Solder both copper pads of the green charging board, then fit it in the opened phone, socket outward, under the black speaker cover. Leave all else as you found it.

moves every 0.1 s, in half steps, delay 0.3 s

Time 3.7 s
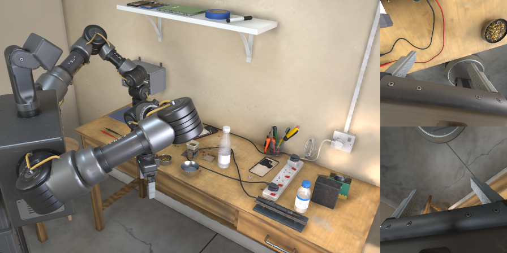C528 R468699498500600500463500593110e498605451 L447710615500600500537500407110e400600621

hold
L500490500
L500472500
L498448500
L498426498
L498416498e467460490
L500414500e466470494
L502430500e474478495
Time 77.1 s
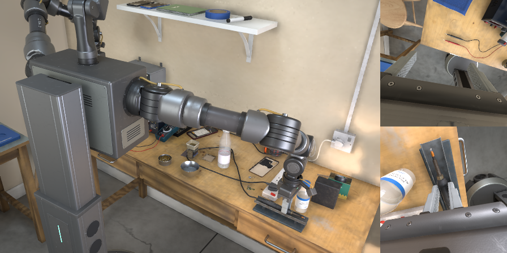C528 R598726501500600500438500422020e568619462 L386659669500600500586500449110e339563636

R427446517506490515500
R410450527508486519500
R404460543509484523500
R406468559509482525500
R418482579509484525500
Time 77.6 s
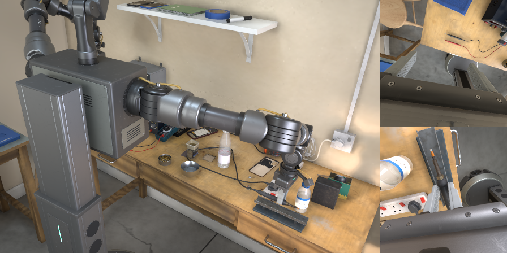C528 R588713504493600503441498419020e565616455 L386659669500600500586500449110e339563636

R430494592511484524500e525498559 Le502500500
R443506602511484524500
R457514604513484522500
R476534598513486522500
R497550592516488520500
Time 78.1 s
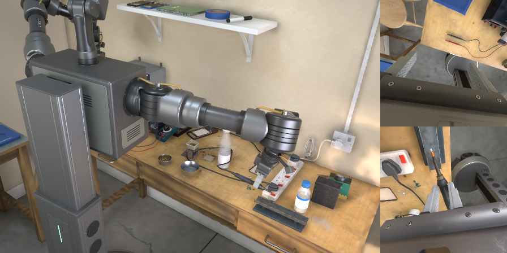C528 R568708521473596508454495411020e569616465 L386659669500600500586500449110e339563636

R510556582514488520500
R515554572512488516500
R513542556511492511500
R510530537507496507500
R504514519503498504500
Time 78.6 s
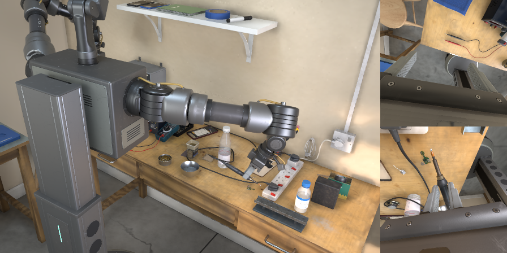C528 R565720546453587514467498406020e573623489 L386659669500600500586500449110e339563636

hold
hold
hold
hold
R485506494
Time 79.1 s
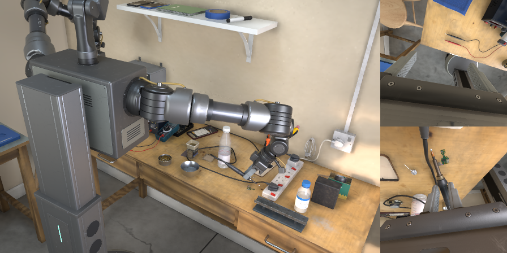C528 R566724551450585516470500405020e573626496 L386659669500600500586500449110e339563636

R469510488
R465512486
R475510491
R484510496
R492510501
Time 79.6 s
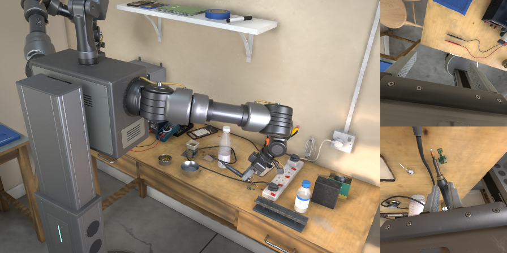C528 R563725549450585516470500405020e573627493 L386660669500600500586500449110e339563636

hold
hold
hold
hold
hold
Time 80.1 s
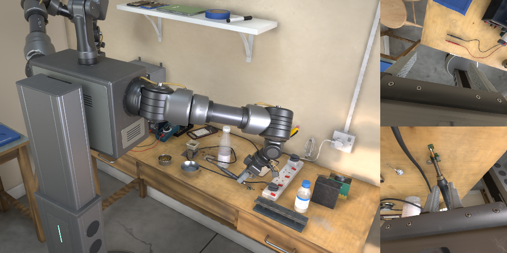C528 R560727549450585516469500405020e573628493 L386659669500600500586500449110e339563636

hold
hold
hold
hold
hold
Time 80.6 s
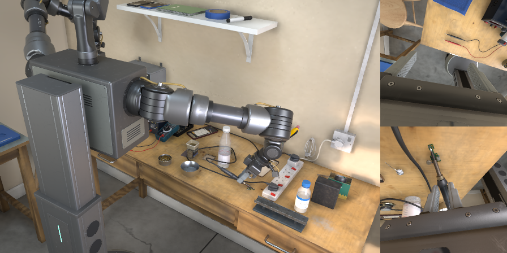C528 R560727549450585516469500405020e573628493 L386659669500600500586500449110e339563636

hold
hold
hold
hold
hold
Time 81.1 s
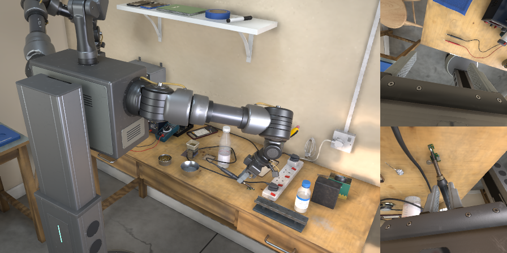C528 R560727549450585516470500405020e573628493 L386659669500600500586500449110e339563636

hold
hold
hold
hold
hold
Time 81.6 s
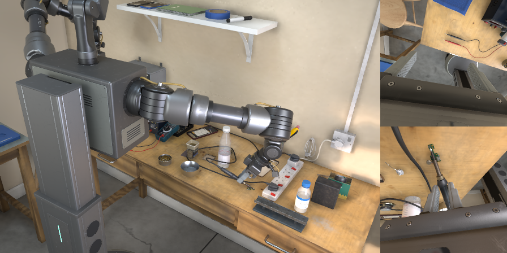C528 R560727549450585516470500405020e573628493 L386659669500600500586500449110e339563636

hold
R500498496
R501496492
R499498494
R496502498
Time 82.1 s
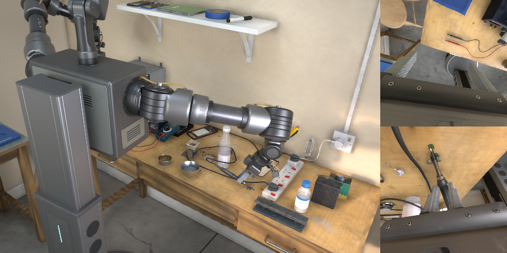C528 R560727549450585516470500405020e573628493 L386659669500600500586500449110e339563636

R496504502
hold
hold
hold
hold
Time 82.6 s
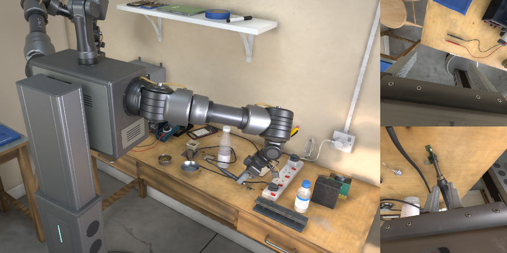C528 R559727548450585516469500405020e573628492 L386659668500600500586500449110e339563636

hold
hold
hold
hold
hold
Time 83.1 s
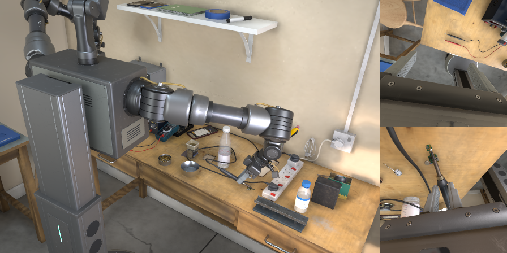C528 R559727548450585516470500405020e573628492 L386659669500600500586500449110e339563636

hold
hold
hold
hold
hold
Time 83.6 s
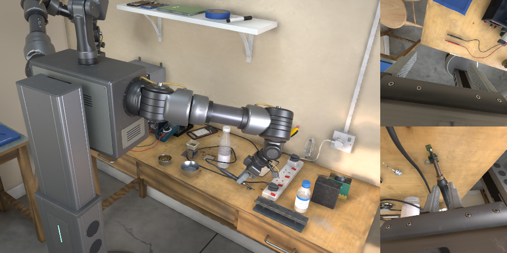C528 R559727548450585516470500405020e573628492 L386659669500600500586500449110e339563636

hold
hold
hold
hold
hold
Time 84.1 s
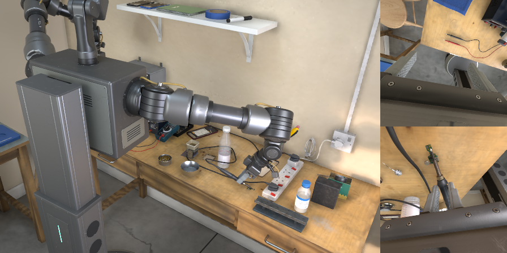C528 R559727548450585516469500405020e573628492 L386659669500600500586500449110e339563636

hold
hold
R510494503
R519490508
R524490515
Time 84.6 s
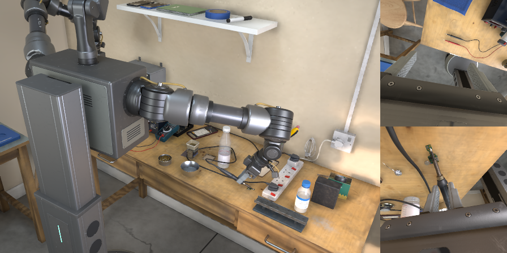C528 R559727548450585516469500405020e573628492 L386659669500600500586500449110e339563636

R522494515
R515498512
hold
hold
hold
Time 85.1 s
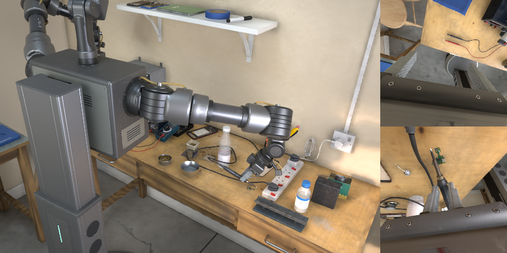C528 R564726551450585516470500405020e573628496 L386659669500600500586500449110e339563636

R489500493
R477502487
R475504487
R481504492
R488504497
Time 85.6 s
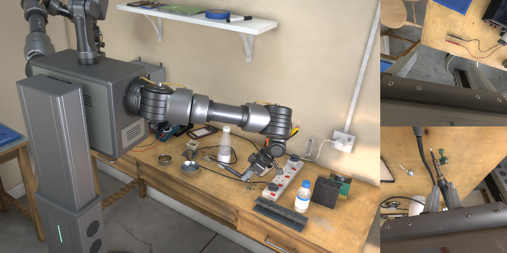C528 R563726550450585516470500405020e573628494 L386659669500600500586500449110e339563636

R494504499
R496504502
R498504502
hold
hold
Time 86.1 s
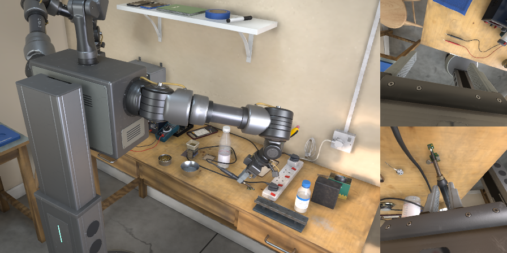C528 R560727549450585516469500405020e573628493 L386659669500600500586500449110e339563636

hold
hold
hold
R498500500
hold
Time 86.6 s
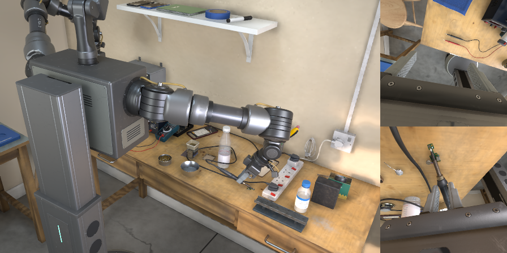C528 R559728549450585516469500405020e573629493 L386659669500600500586500449110e339563636

hold
R500500500
hold
hold
hold
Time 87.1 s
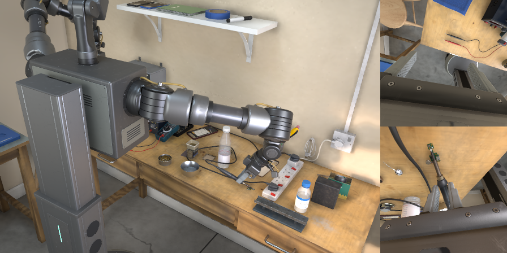C528 R559728549450585516469500405020e572629493 L386659669500600500586500449110e339563636

hold
hold
hold
hold
hold
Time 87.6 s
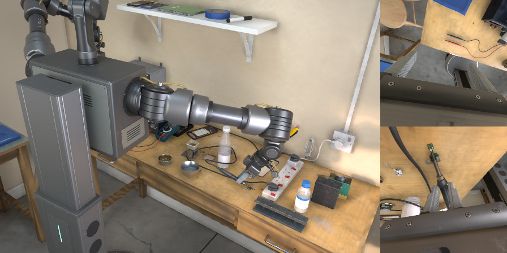C528 R559728549450585516469500405020e572629493 L386659669500600500586500449110e339563636

hold
hold
hold
hold
hold
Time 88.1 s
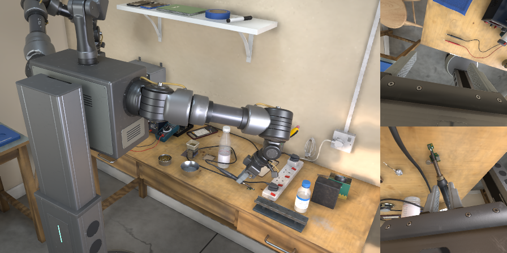C528 R559728549450585516469500405020e572629493 L386659669500600500586500449110e339563636

hold
hold
hold
R500500500
hold
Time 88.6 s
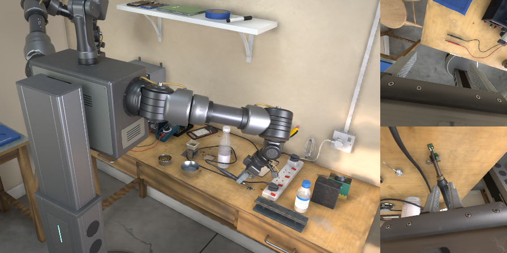C528 R559728549450585516469500405020e572629493 L386659669500600500586500449110e339563636

hold
R508496503
R517490506e501490510
R523490509e502486518
R523492511e502492520
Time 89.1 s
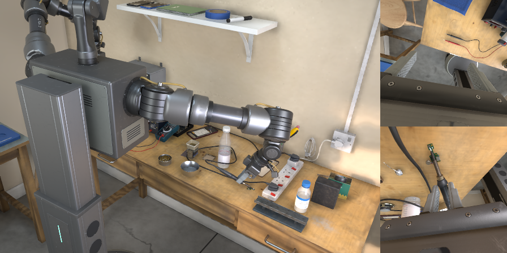C528 R559728549450585516469500405020e573629493 L386659669500600500586500449110e339563636

R515496508
hold
hold
R500500500
hold
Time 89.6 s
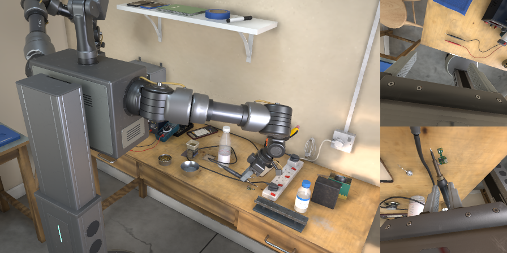C528 R564726551450585516470500405020e573627496 L386660669500600500586500449110e339562636

R499494494500502498500
R494480481497504496500
R493462461495506491500
R489444442491510489500
R489432426490512487500
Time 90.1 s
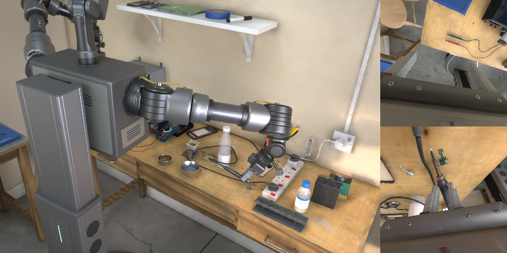C528 R564725550451585516469500405020e573626494 L386660669500600500586500449110e339562636

R491428420490512485500
R505438412490514485500
R523456406488514484500
R542476400488514482500
R556492402490514483500
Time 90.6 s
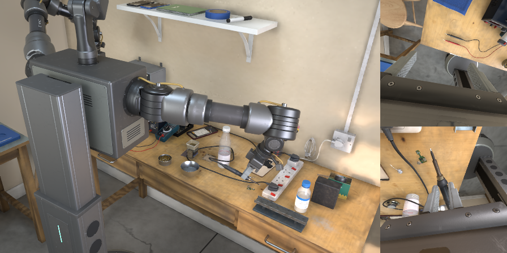C528 R562710532464592513459497409020e571617471 L386659668500600500586500449110e339562636

R570504408490516483500
R580516419490516481500
R590528436490516481500
R598540455492514481500
R596548471492514483500
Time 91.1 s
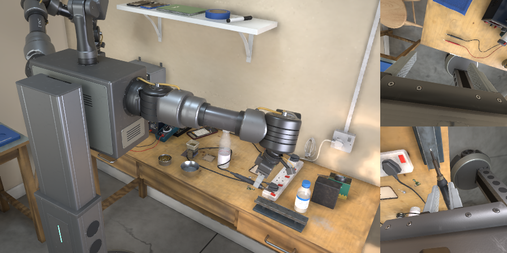C528 R575707511478597509448496415020e565616454 L386659668500600500586500449110e339562636

R581552484494510485500
R556550491497506490500
R527546495499504494500
R506540499
R498530502
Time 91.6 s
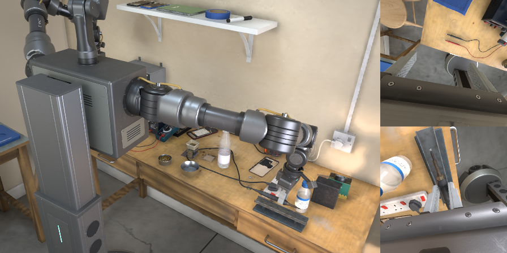C528 R596718501492600504438499421020e567618460 L386659669500600500586500449110e339562636

R498520502500500500512
hold
hold
hold
hold
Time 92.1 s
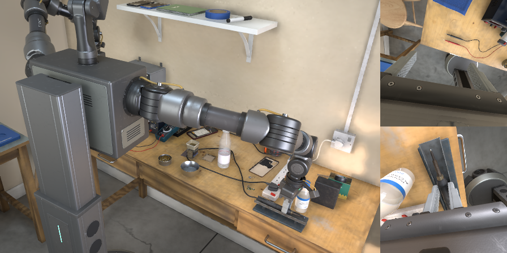C528 R598726501494600504437499422020e568620462 L386659669500600500586500449110e339562636

hold
hold
hold
R502486500
R502468504500498500491
